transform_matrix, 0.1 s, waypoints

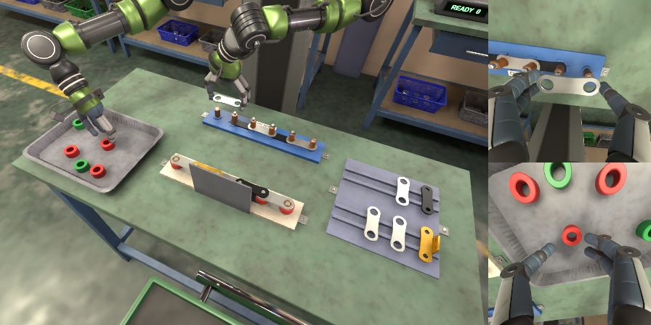R 433 -431 898, 0 0 -100, -42 -91 0, 44, tips 0 -31 146, 12 30 147, -12 30 146. L 265 -110 939, 0 2 -100, -22 -97 -2, 87, tips 0 52 146, 12 -50 147, -12 -53 146. Base. Camera 884 43 1439, -62 -9 -78, -18 98 2
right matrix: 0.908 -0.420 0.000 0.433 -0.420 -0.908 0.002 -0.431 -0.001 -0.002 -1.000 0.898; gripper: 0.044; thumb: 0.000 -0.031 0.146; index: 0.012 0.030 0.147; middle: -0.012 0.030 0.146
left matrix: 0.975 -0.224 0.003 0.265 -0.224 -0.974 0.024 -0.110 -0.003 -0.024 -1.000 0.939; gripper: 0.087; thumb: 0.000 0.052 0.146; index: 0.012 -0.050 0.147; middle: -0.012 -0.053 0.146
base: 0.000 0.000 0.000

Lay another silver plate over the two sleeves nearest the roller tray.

right matrix: 0.905 -0.426 -0.004 0.433 -0.426 -0.905 0.002 -0.432 -0.005 0.000 -1.000 0.898; thumb: 0.000 -0.032 0.145; index: 0.012 0.031 0.147
left matrix: 0.969 -0.248 0.000 0.259 -0.248 -0.969 0.015 -0.120 -0.004 -0.015 -1.000 0.939; gripper: 0.073; thumb: 0.000 0.041 0.146; index: 0.012 -0.041 0.147; middle: -0.012 -0.044 0.147
